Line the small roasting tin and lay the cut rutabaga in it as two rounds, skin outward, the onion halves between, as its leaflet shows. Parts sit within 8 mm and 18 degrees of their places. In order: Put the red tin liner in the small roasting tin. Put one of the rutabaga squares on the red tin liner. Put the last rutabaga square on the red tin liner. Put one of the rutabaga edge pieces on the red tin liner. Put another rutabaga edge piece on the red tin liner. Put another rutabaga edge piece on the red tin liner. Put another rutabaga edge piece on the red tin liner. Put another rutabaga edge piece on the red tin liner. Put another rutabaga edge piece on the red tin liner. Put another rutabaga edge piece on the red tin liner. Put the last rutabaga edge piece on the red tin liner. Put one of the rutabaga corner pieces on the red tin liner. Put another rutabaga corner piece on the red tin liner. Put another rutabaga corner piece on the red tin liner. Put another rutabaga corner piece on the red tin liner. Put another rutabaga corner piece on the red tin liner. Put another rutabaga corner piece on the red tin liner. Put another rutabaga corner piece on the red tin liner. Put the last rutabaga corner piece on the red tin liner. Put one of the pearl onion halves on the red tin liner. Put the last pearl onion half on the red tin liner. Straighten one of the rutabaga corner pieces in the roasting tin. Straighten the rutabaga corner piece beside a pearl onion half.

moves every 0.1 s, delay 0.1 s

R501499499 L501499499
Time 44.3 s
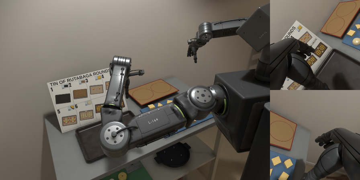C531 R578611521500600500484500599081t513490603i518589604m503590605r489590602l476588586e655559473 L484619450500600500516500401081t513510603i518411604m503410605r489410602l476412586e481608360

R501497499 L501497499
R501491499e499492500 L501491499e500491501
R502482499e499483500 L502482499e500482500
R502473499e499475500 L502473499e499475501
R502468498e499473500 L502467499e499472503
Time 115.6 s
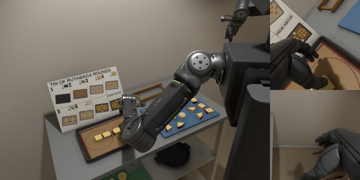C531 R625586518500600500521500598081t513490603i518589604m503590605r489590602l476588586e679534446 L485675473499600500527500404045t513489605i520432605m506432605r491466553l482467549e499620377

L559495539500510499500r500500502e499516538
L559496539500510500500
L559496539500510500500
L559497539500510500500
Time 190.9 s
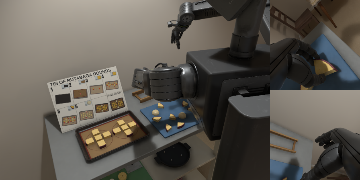C531 R552586511500600500486500599081t513490603i518589604m503590605r489590602l476588586e627533462 L587679486500600500411500454028t513481604i520437605m505443604r492466549l482467544e504604449

L437487484499496500500r500499499l500499499e442485481
L431491482500495500500e439486474
L429493481500495500500e441484470
L429495481500496500500
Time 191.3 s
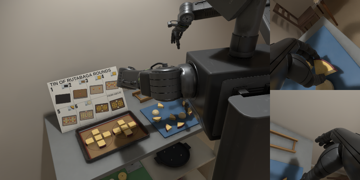C531 R551586511500600500486500599081t513490603i518589604m503590605r489590602l476588586e627533462 L571675483500600500413500450028t512481604i520437605m505443604r492466548l482466543e486599444

L429497481499496500500t502490498i498510498r500499499l500499500
L428499481499496500500
L428500481499495500500
L428501482499496500500
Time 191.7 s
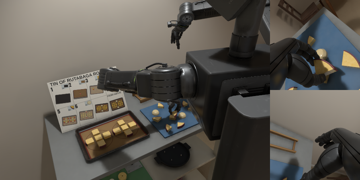C531 R551586511500600500486500599081t513490603i518589604m503590605r489590602l476588586e627533462 L545673476501600500416501446028t513481604i520437605m505443604r492465547l482465543e468594432

L428502482499496501500e468472465
L429504482499496501500e473477465
L429507482500495501500e475486459
L430512482500495500500e479497457
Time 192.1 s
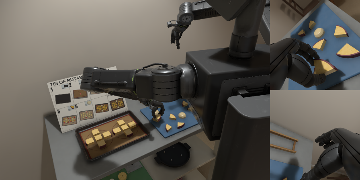C531 R551586511500600500486500599081t513490603i518589604m503590605r489590602l476588586e627533462 L521674470501600500419501442028t513481604i520437605m505443604r492465547l482465543e456586419

L433515483500495500500
L443515485
L455512488500497501500
L472508492
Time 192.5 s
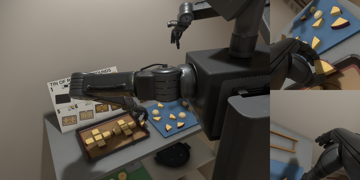C531 R551586511500600500486500599081t513490603i518589604m503590605r489590602l476588586e627533462 L499678465501600500422501437028t513481604i520437605m505443604r492465547l482465543e449586405

hold
hold
hold
hold
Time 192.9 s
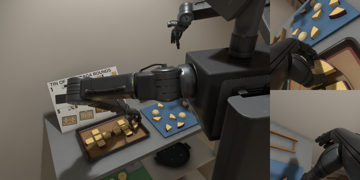C531 R551586511500600500486500599081t513490603i518589604m503590605r489590602l476588586e627534462 L491681463501600500423500436028t513481604i520437605m505443604r492465547l482465543e448587400

hold
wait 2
L503498500
hold
hold
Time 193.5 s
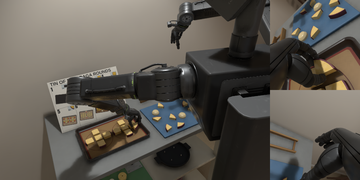C531 R551586511500600500486500599081t513490603i518589604m503590605r489590602l476588586e627533462 L491681463500600500423500436028t513481604i520437605m505443604r492465547l482465543e448587400

L502499499
hold
hold
L501507500500501500500
L500514501
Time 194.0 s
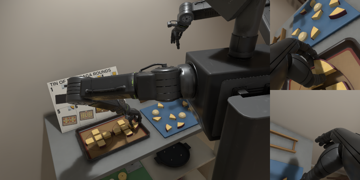C531 R551586511500600500486500599081t513490603i518589604m503590605r489590602l476588586e627533462 L492680463500600500423500436028t513481604i520437605m505443604r492465547l482465543e448587401

L500520501
L500519500500501500500
L501513499
Lt500490498r499499499
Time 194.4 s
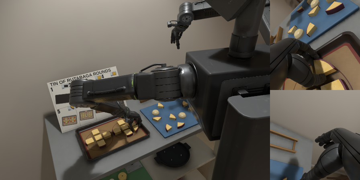C531 R551586511500600500486500599081t513490603i518589604m503590605r489590602l476588586e627533462 L491687464501600500422500437028t513481604i520437605m505443604r492465547l482465543e450591402

hold
hold
Lt500492499i499508499
L501498500t500497500i500503500m501500500
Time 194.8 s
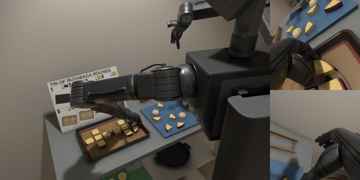C531 R551586511500600500486500599081t513490603i518589604m503590605r489590602l476588586e627533462 L491688464501600500422500437028t512481604i520437605m505443604r491464547l482465543e450592403

Lt501500500i500499500m500499500
L501497499t501501500i500498500m500498500
L501493499t501502500i500498500m500498500
L502488499t500502500i500498500m500497500
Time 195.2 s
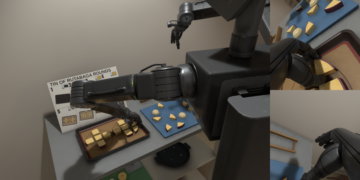C531 R551586511500600500486500599081t513490603i518589604m503590605r489590602l476588586e627533462 L491687464501600500422500437032t513483605i520435606m505442604r491464547l482465543e450592403

L502483499t500502500
L503480499
L511478499500501501500i500501500m500497501r501502502l500500502e497485501
L522476500500503501500t500501500i500502500m500497501r500502505l500502504e499484508
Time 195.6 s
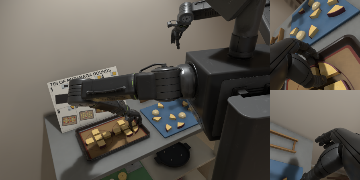C531 R551586511500600500486500599081t513490603i518589604m503590605r489590602l476588586e627533462 L492682464500600500422500437036t513485605i520434606m505440604r491464547l482465543e449589401

L539477501500508501500m500497501r500501504l500501503e503487518
L553480501500513501500m500498500r500500503l501502504e508493527
L563485501500516500500r500500502l501501503e513498535
L567490500500517500500e517500540
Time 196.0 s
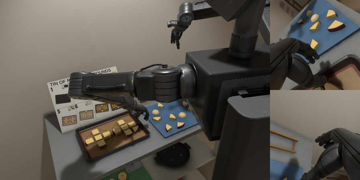C531 R551586511500600500486500599081t513490603i518589604m503590605r489590602l476588586e627534462 L504675464499600500416499445037t513485605i520435606m505436605r492466551l482467547e450585406

L568494501500517500500r500500502
L569497500500517500500l500500501
L569500501500516500500r500500502l500500501
L569502500500516500500
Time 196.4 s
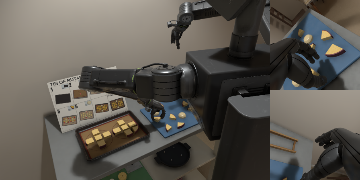C531 R551586511500600500486500599081t513490603i518589604m503590605r489590602l476588586e626533462 L526674465499600500407499462037t513485605i520436606m505436605r492466554l482467549e456586419

L568505500500515499500e539513544
L565507500501515499500r500500501
L555507500501513499500
L543506500501510500500
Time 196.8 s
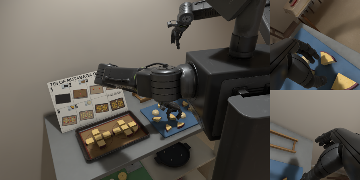C531 R551586511500600500486500599081t513490603i518589604m503590605r489590602l476588586e626533462 L545675466499600500403499477037t513485605i520436606m505436605r492466555l482467550e468590434

L526504499
L513502498
hold
hold
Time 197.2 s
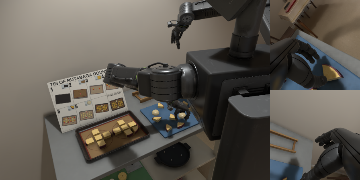C531 R551586511500600500486500599081t513490603i518589604m503590605r489590602l476588586e626533462 L556677466499600500401499486037t513485605i520436606m505436605r492466555l482467550e476593440

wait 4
L500499499
hold
hold
hold
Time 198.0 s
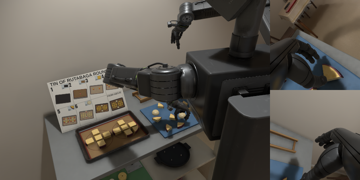C531 R551586511500600500486500599081t513490603i518589604m503590605r489590602l476588586e626533462 L556677466499600501401500486037t513485605i520436606m505436605r492466555l482467550e476593440

L501510499499501500500t500505500i500496500m500495500
L501519499499501499500
L500525498t500504500
L500523498
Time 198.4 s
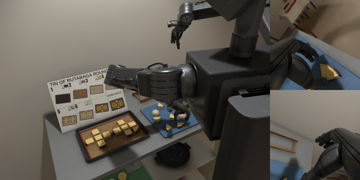C531 R551586511500600500486500599081t513490603i518589604m503590605r489590602l476588586e626533462 L556681466500600500401500486045t513489605i520432606m505432605r492466555l482467550e477595440

L500516498
hold
L501502499
hold
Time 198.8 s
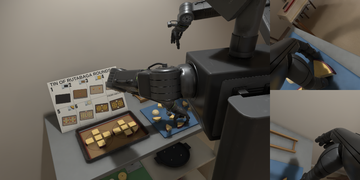C531 R551586511500600500486500599081t513490603i518589604m503590605r489590602l476588586e626533462 L556686466500600500401500487046t513490605i520432606m505431605r492466555l482467550e478599439

hold
Lt500493500i500506500m500506500
Lt500488500i500511500m500511500
Lt500492500i500508500m500509500
Lt500495499i499502499m500502499
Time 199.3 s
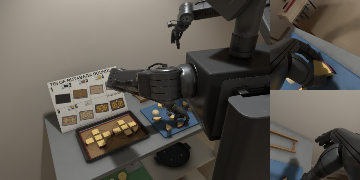C531 R551586511500600500486500599081t513490603i518589604m503590605r489590602l476588586e626533462 L556686466500600500401500487034t512484605i521438606m505438605r492466555l482467550e478599439

Lt501491498i499504499m500500499r500500498l500500498
Lt501487497i499505498m500501498l501500498
Lt501489498i499507499m500503499r500500497
Lt501489498i499509498m500505499l501499498
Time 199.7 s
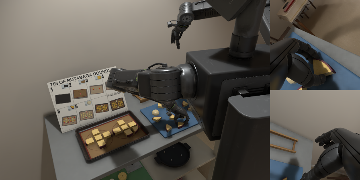C531 R551586511500600500486500599081t513490603i518589604m503590605r489590602l476588586e626533462 L556686466500600500401500487031t512481604i520437605m505438604r492466554l482467548e478599439

L501496499r500500498
L501489499r500500498l500500498
L500483499m500502500r500500498l500500498e496488502
L499480498e495485502
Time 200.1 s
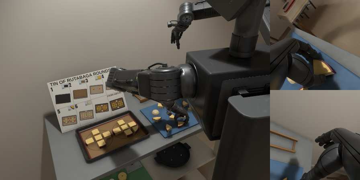C531 R551586511500600500486500599081t513490603i518589604m503590605r489590602l476588586e626533462 L556684466500600500401500487030t512481604i521437605m505440604r492466551l482467546e478598439

L490479496500499500500r500500498l500500498
L475480493500496500500
L456482489500492501500
L442485485500488501500r500499498l500499499
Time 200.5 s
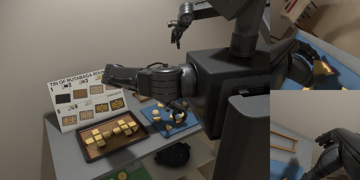C531 R551586511500600500486500599081t513490603i518589604m503590605r489590602l476588586e626533462 L551678465500600500401500484030t512481604i521437605m505440605r492466549l482467544e474593438

L433489483500486501500
L430492482500485500500e457483448
L429494482500485500500
L428496482500485500500
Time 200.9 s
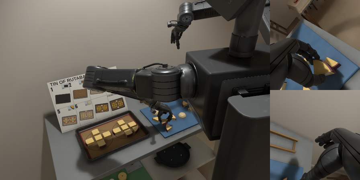C531 R551586511500600500486500599081t513490603i518589604m503590605r489590602l476588586e627533462 L529674460500600500405500469030t512481604i521437605m505440605r492465548l482466543e459588423

L428498483499485500500
L428499483499485501500
L428500483499485501500
L428501483500485501500
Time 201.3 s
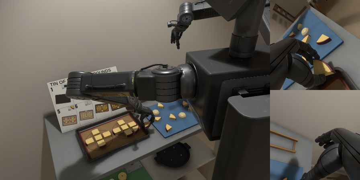C531 R551586511500600500486500599081t513490603i518589604m503590605r489590602l476588586e627534462 L505673455500600500412500453030t512481604i521437605m505440605r492465548l482466543e449583403

L428503483500485500500
L428505483500485500500
L428509483500486501500i498509499r499499499l500499499
L430513484500486501500
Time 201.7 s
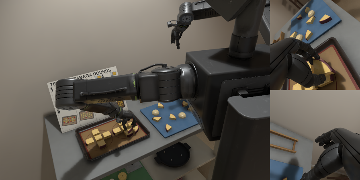C531 R551586511500600500486500599081t513490603i518589604m503590605r489590602l476588586e627534462 L481675449501600500421500439030t512481604i521437605m505440605r492465547l482466543e445581386

L437515485500487501500
L447514488500489501500
L463510491500492501500
L479505495
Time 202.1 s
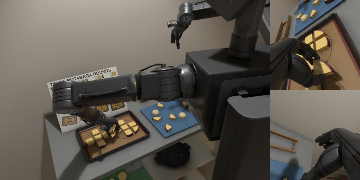C531 R551586511500600500486500599081t513490603i518589604m503590605r489590602l476588586e627534462 L461680445500600500430500428030t512481604i520437606m504440605r491464547l482465542e445581381

hold
hold
hold
hold
L501507500500501500500
